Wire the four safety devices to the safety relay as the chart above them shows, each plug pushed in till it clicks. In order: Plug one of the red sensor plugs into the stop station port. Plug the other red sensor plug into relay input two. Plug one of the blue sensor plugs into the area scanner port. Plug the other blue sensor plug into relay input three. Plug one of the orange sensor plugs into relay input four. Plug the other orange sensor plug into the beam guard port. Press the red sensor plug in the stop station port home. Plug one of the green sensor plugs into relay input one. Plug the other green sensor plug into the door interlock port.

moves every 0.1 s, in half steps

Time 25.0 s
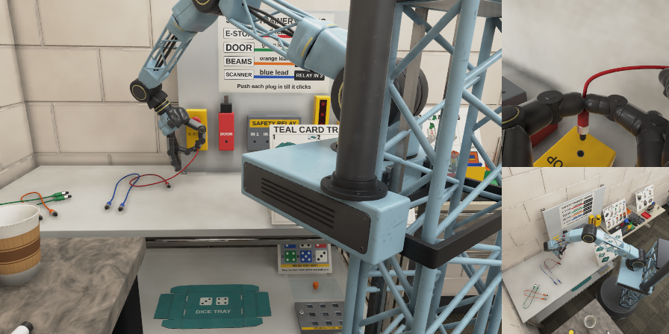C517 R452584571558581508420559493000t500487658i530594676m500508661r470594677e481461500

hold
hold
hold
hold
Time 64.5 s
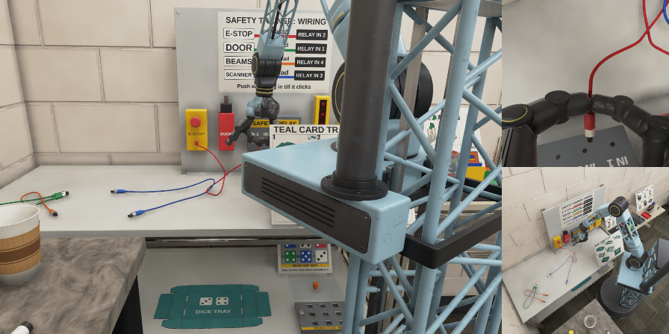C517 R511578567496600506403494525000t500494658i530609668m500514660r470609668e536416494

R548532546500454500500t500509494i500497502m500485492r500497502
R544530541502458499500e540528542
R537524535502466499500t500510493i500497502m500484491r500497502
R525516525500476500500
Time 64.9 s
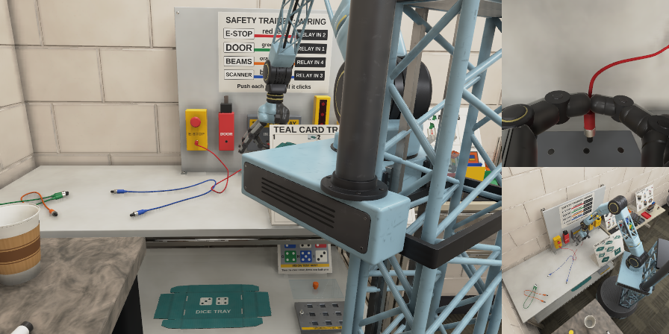C517 R520584575495600505400495496000t500494658i530607670m500514660r470607670e546422503

R513508510t500511492i500497502m500483489r500497502
R503502503502498499500
Rt500512492i500497501m500481489r500497502
hold
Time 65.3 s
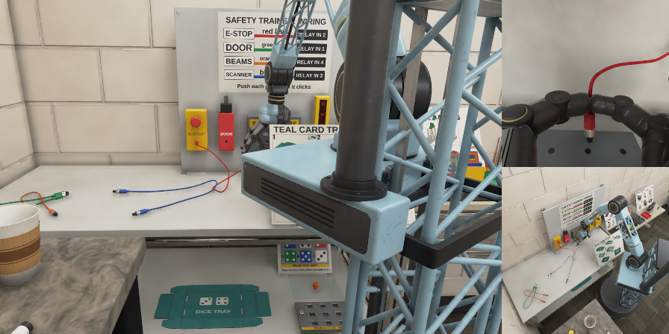C517 R521585576495600505400495493000t500494658i530603672m500514660r470604672e547424505

Rt500513491i500497501m500480488r500496502
Ri500497501m500479487
hold
Rt500511492i500498501m500481489r500498501
R501500502t500509493i500501500m500485491r500501499
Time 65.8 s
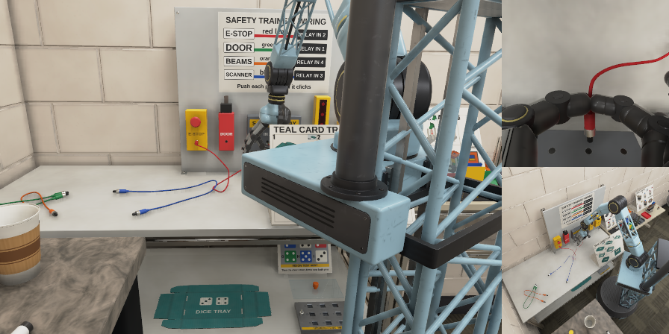C517 R521585576495600505400495493000t500495658i530600673m500514660r470600674e547424505

R499500509500498500500t500507495i500504498m500489494r500504498
R499498515t500505497i500507497m500492496r500507496
R500498517t500504497i500509495m500494497r500509495
R499500515i500509495r500509495
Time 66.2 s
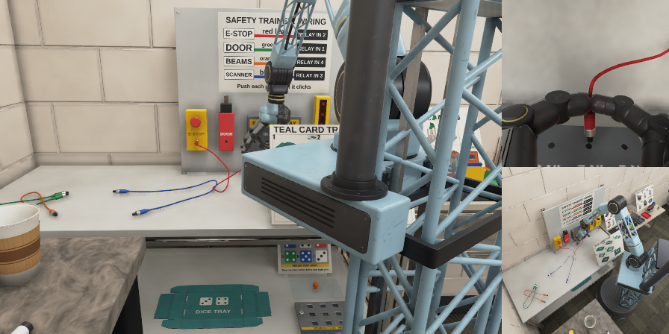C517 R521585579495600505400495492000t500494659i530606670m500514661r470606671e547425506

R499500513i500506496m500492496r500507496
R501500513
R502500510t500506496m500491495
R501500508
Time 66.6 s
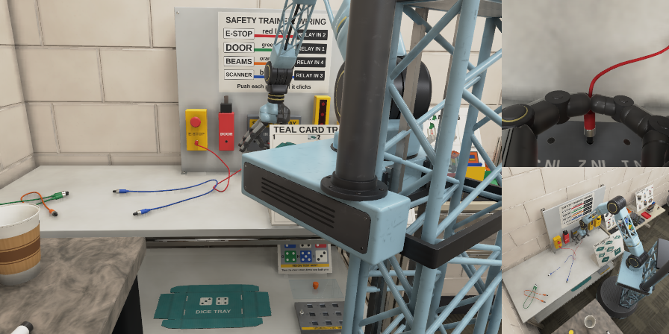C517 R521585582495600505400495492000t500494659i530612667m500514661r470612667e547426507

R498498507t500507495i500499501m500489494
hold
R497494503503498501500i500498501m500488493r500499500
R497490503504498500500t500508495i500497502m500487493
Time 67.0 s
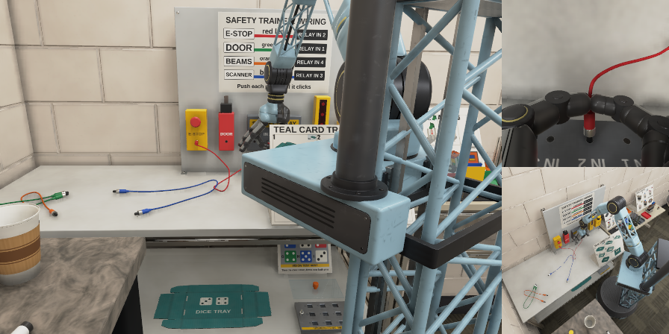C517 R520585582494600505401495491000t500494659i530611668m500514661r470612667e548426507

R497484503507498502500t500508494r500498501
R494482502509498501500t500509494i500498501m500486492r500496502
R494484502507498502500t500509493i500497501m500485491r500496503
R495488504504498500500
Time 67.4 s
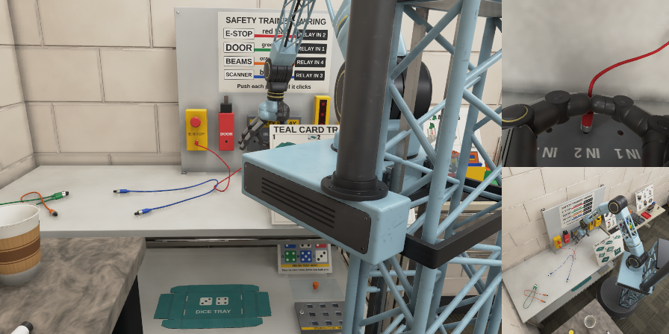C517 R519582582494599510401495490000t500494659i530608669m500514660r470608669e548423504

R499492509t500510493i500498501m500484491r500497502
R499496513t500511492i500498502m500483490r500497502
R499498515i500497502r500497502
R498496518i500497502m500482489r500497502
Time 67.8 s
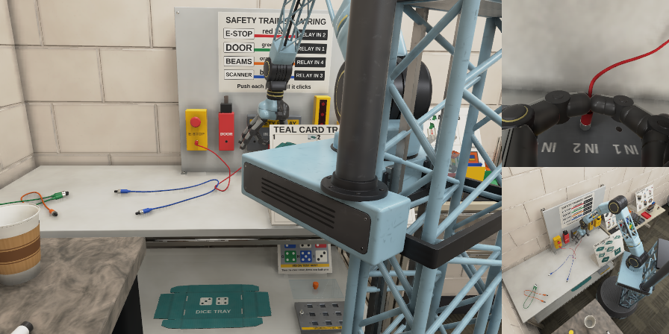C517 R519581583494599510401495489000t500494659i530605671m500514660r470605671e547423505

R499496520t500512491i500497502m500481488
R500496522i500497501
R500496522t500513491i500497501m500480488r500498501
R498496518t500513490i500497501m500479487
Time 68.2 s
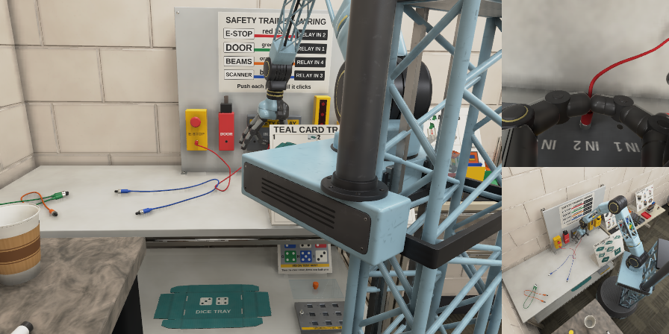C517 R519581584494599510401495489000t500495659i530601673m500514660r470603672e548424505

hold
R498496511t500514489i500498501m500478485r500497501
R500498504
R499500498t500515489i500497502m500476485r500496502
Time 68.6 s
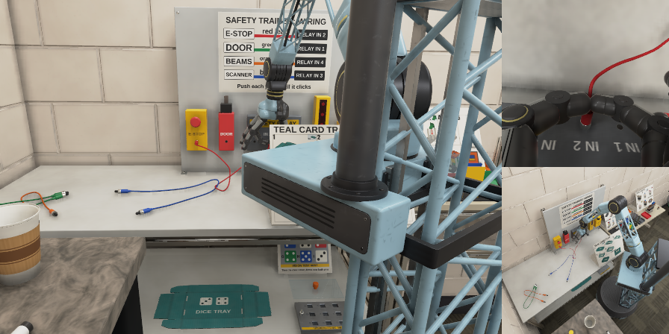C517 R519581584494599510401495489000t500495659i530599674m500514660r470600674e547424505

Rt500515488i500497502m500476484r500496502
R500498500
Rt500514489i500497502m500478486r500496502
Rt500515488m500476484
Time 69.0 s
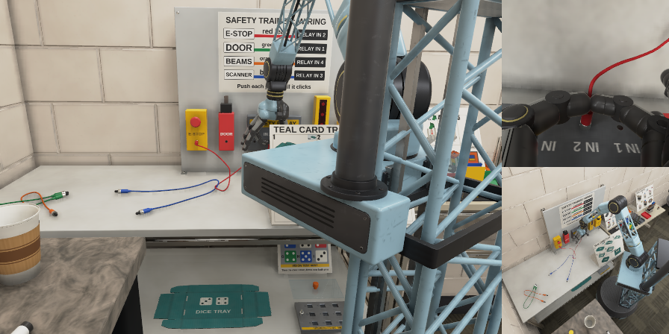C517 R519581584494599511401495489000t500495659i530596676m500514660r470595676e547424505

hold
R501498502i500499500r500499500
R500498504
R499498509
R499498513
R499498515
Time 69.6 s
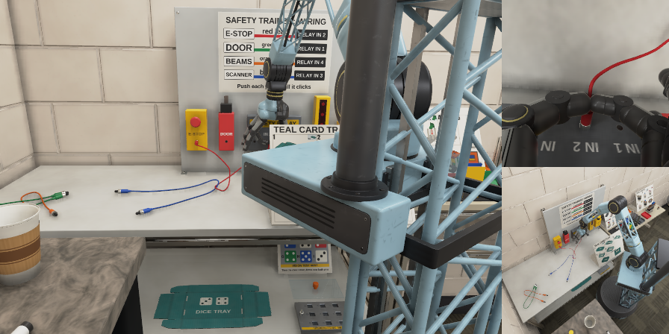C517 R519582584494599510401495489000t500495659i530594676m500514660r470594676e547424505

R500496517
hold
hold
R499496513
R500500504
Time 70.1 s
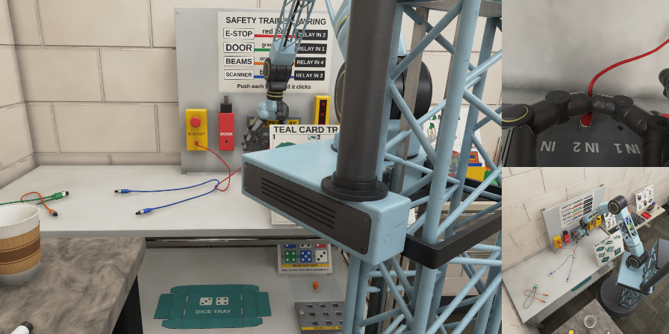C517 R519582584494599510401495489000t500495659i530595676m500514660r470594676e547424505

R500500500
R501500497
hold
R500500500t500515489m500477485
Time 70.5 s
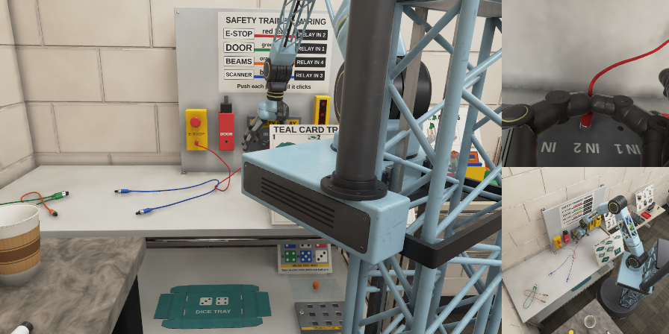C517 R519582584494599511401495489000t500495659i530595676m500514660r470594676e547424505

Rt500512491i500498501m500482489r500498501
Rt500508494i500496502m500487493r500496502
Ri500498501m500488493r500498501
Rt500507495i500501500m500489494r500501499
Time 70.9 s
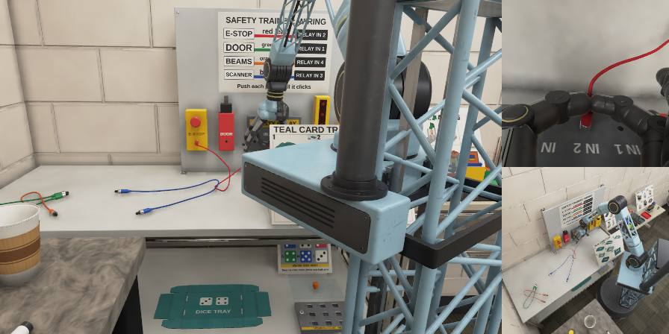C517 R519582584494599511401495489000t500494659i530592678m500514660r470592678e547424505

Rt500500497i500513494m500494496r500513493
Rt500490498i500521489m500501498r500522488
Rt500486500i500527483m500504500r500524486
Rt500486500i500520486m500506501r500518488
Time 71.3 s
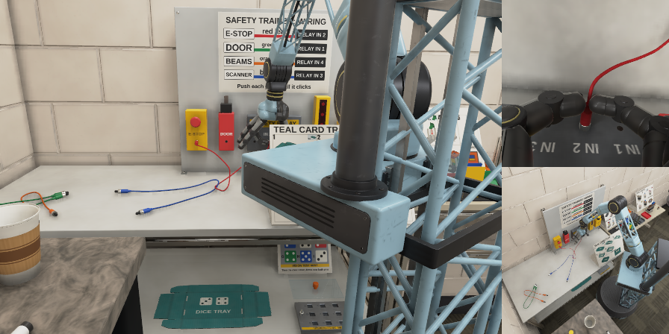C517 R519582584494599511401495489006t500486658i530616665m500515659r470614665e547424505

Rt500491500i500513489m500505501r500513491
Rm500502500r500509493
Rt500499500
R500492494i500505496
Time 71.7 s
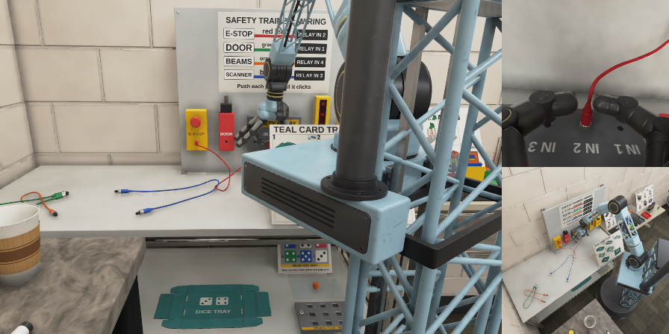C517 R519582584494599511401495489016t500479658i530620661m500518660r470625657e547424505

R500474483i500505496
R493460466500494500500
R478460449500480500500
R461470438498466501500
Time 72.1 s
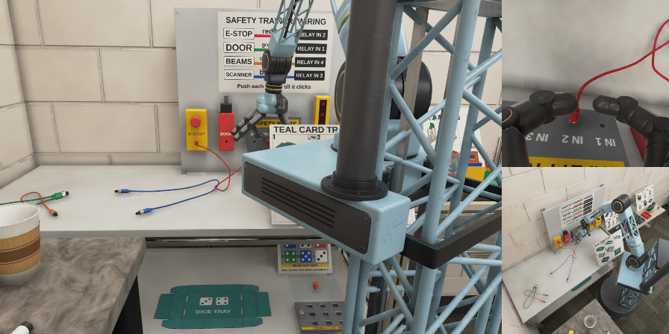C517 R516574575492599511402495479016t500479658i530625657m500518660r470625657e549418498

R445480429496454501500
R433488427496448500500t500497500m500503500
R425492433496448500500
R417496442496450501500
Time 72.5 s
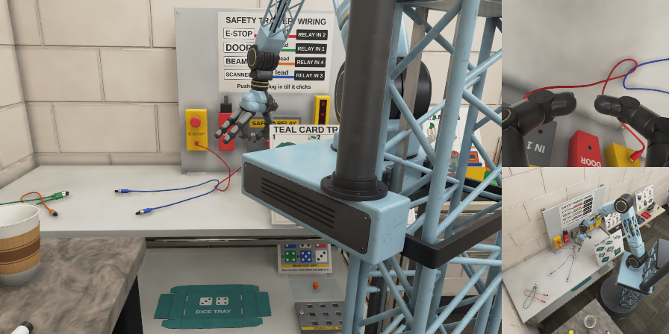C517 R501571560489599505417494444020t500477658i530625657m500521660r470625657e549414493

R412498455496456501500
R406498463496462500500
R399502473497468499500e458516512
R398502482498472501500e455520516
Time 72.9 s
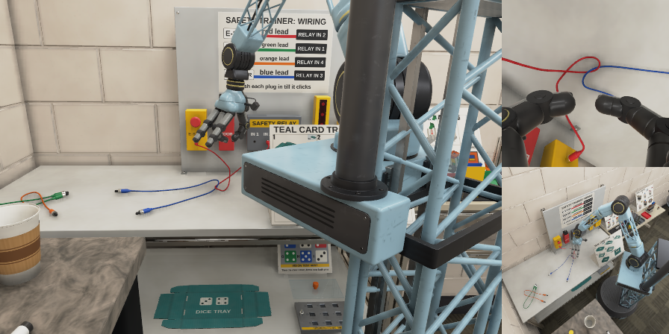C517 R483571553489599501434493425022t500477658i530625657m500521660r470625657e543416495

R400504485498474501500e456524519
R401504489498474501500e455528522
R398504490498474501500
R397504489498474501500
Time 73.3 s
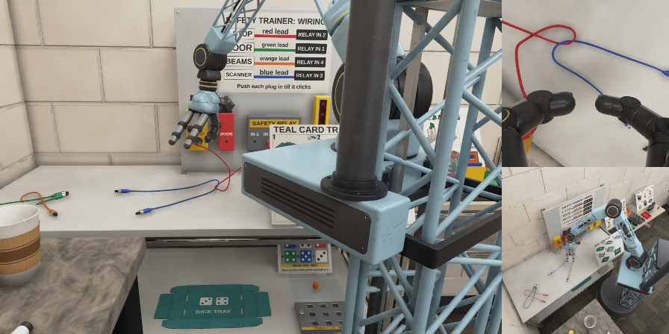C517 R458572550490599496453492412022t500476658i530625657m500521660r470625657e532422499

R399504488500476500500
R399504488500476500500
R397504489500476500500
R399506488498474501500
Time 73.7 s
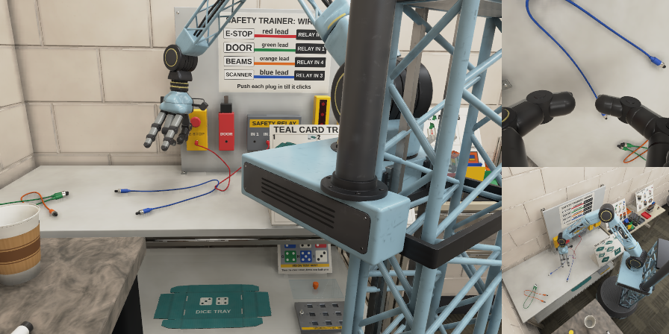C517 R438573548491599494467491406022t500476658i530625657m500521660r470625657e520430503

R399506488498474501500
R399512490501474502500
R401522489501474502500
R406534489500474500500
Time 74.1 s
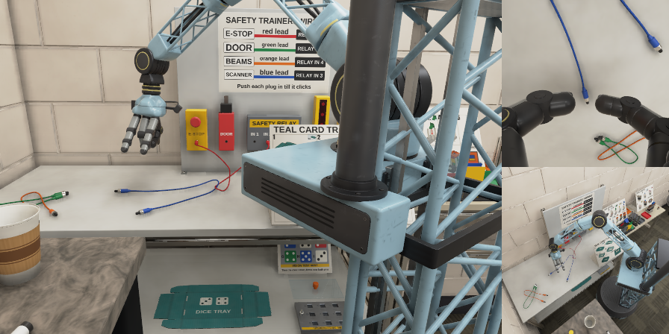C517 R414577545493599491490490401022t500476658i530625657m500521660r470625657e508442507

R410548490500474500500
R417558489500474500500
R428564491500474500500
R441562493501478502500
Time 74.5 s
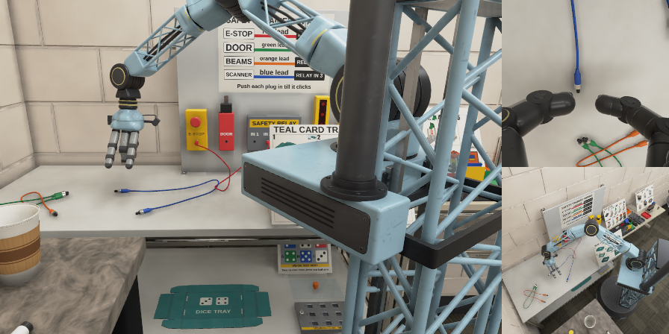C517 R397590543496599488509489401022t500476658i530625657m500521660r470625657e493460511

R457552495501484502500
R473534498503490501500
R489514498
hold
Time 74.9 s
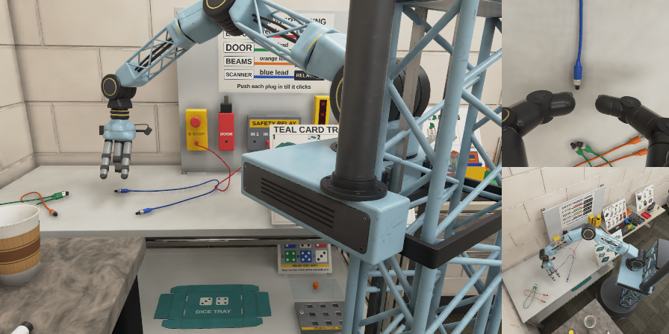C517 R391596542496599489516490402022t500476658i530625657m500521660r470625657e487469511

hold
hold
R500502500
R500500500
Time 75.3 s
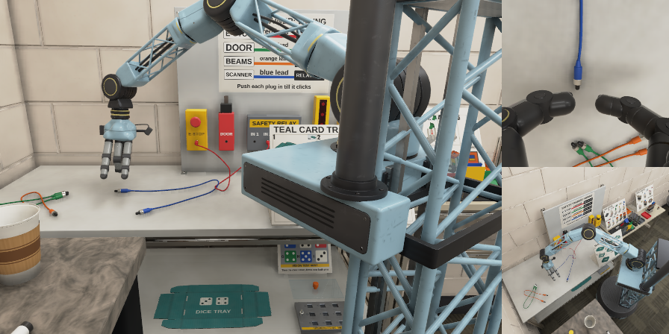C517 R392596542496599489515490402022t500476658i530625657m500521660r470625657e487469511

hold
hold
hold
hold
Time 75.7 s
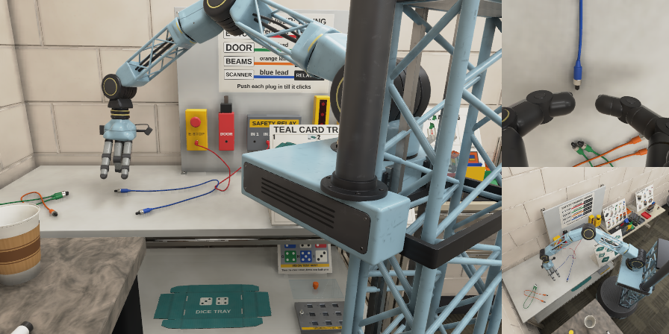C517 R392596542496599489515490402022t500476658i530625657m500521660r470625657e487469511

hold
hold
hold
hold
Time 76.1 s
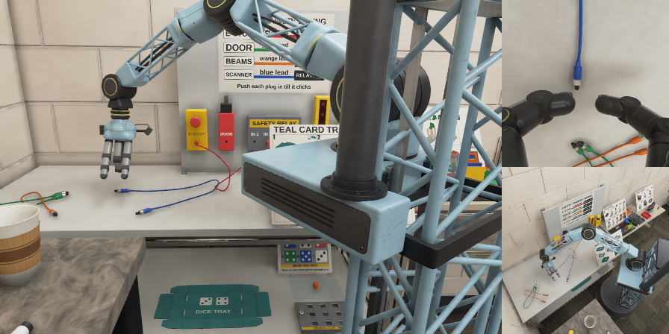C517 R392596542496599489515490402022t500476658i530625657m500521660r470625657e487469511

hold
hold
hold
hold
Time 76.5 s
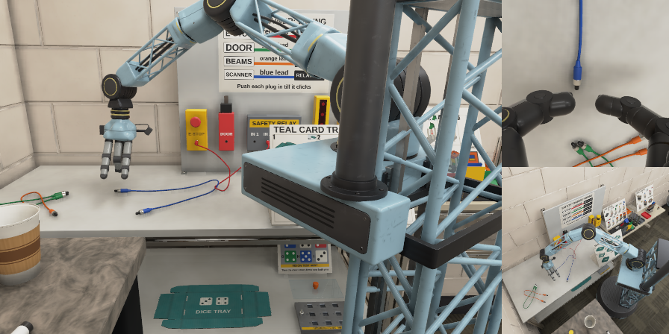C517 R392596542496599489515490402022t500476658i530625657m500521660r470625657e487469511

hold
hold
R508524503
R516548507500502500500
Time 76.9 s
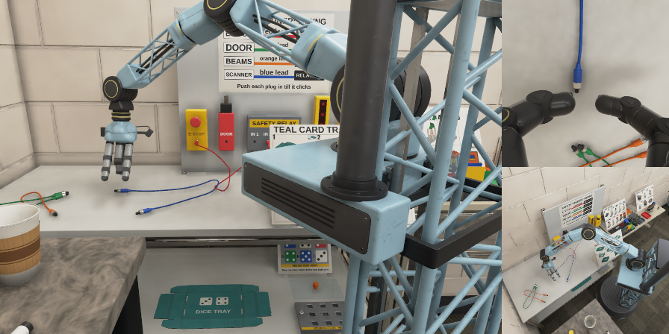C517 R393600543496599489515490402022t500476658i530625657m500521660r470625657e487469511

R521562509497504499500
R518558508
R513550506500502500500
R505540502
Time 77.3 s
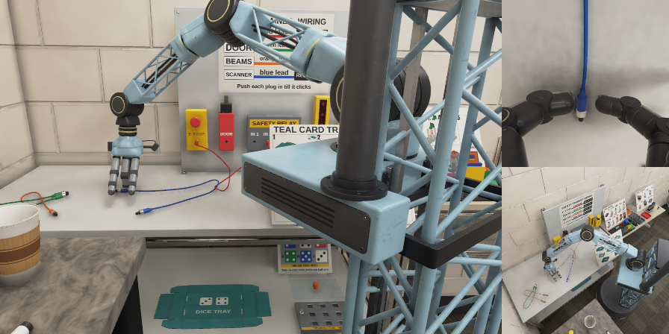C517 R396611544497599488513489401022t500476658i530625657m500521660r470625657e487476514

R502532499
R502526499
R501514502
hold
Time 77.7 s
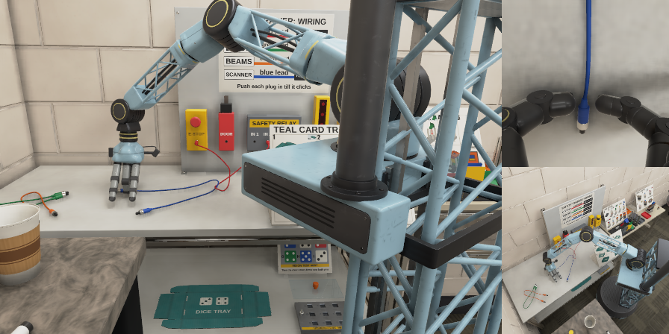C517 R396616544496599489513489401021t500477658i530625657m500521660r470625657e486480515

R502502499t500502500m500498500
Rt500506500m500495500
hold
Rm500495500
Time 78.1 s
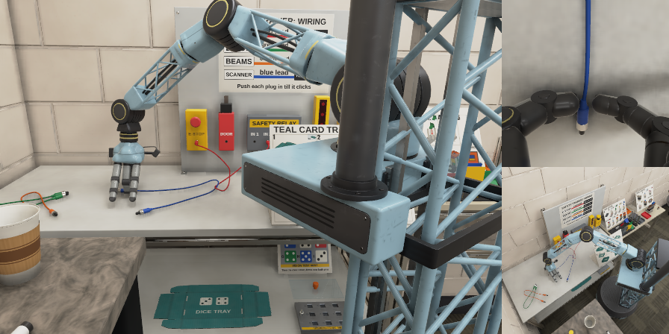C517 R396616544496599489513489401012t500482657i530625657m500517660r470625657e486479515

Rt500503501m500495500
Rt500502501m500495500
Rt500503501m500495500
Rt500503500m500495500
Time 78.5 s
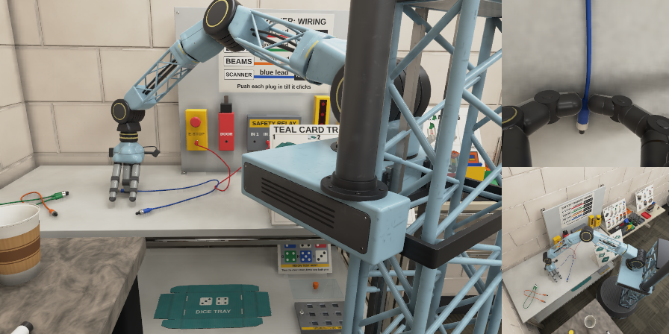C517 R396616544496599489513489401004t500484658i530625657m500512660r470625657e486479515

Rt500504500m500495500
Rt500499500m500499500
R500498500t500502498i500498502m500496497r500498501
R500482500t500503498i500497503m500494496r500497503
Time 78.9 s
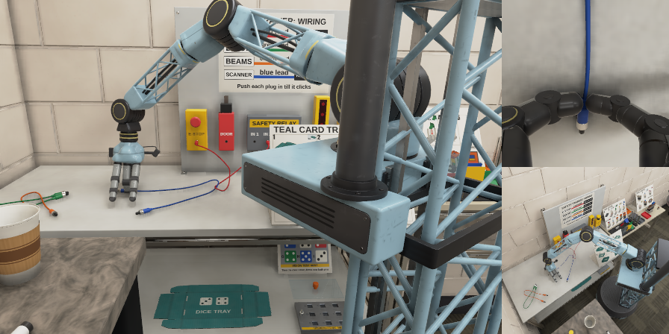C517 R396615544496599489513489401001t500485658i530624657m500510660r470623658e486479515

R500462500i500496503m500494497r500496503
R500446500i500496503r500493505
R500444500t500504498i500496503m500494497r500495504
R500454500i500492506m500493497r500498502
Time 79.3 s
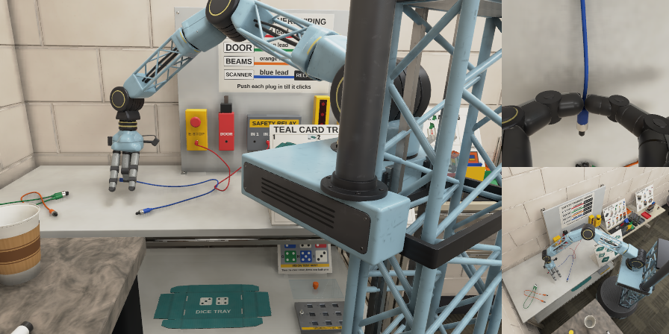C517 R396604544496599489513489401000t500486658i530619661m500509660r470614666e488473514

R500464500t500505498m500493496r500501499
R499480498t500505497i500492506m500492495r500500499
Rt500506497i500492505m500491495r500498501
R500500500i500492505m500490494r500493504
